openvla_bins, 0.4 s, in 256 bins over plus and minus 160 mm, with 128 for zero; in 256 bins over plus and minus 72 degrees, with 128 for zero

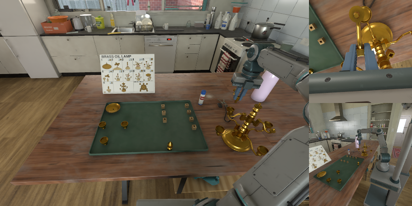R 421 -29 682, 0 77 64, 97 16 -19, 13. Base. Camera 1543, 0 -76 -65

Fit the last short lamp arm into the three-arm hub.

166 157 97 129 155 150 0 128 128 128
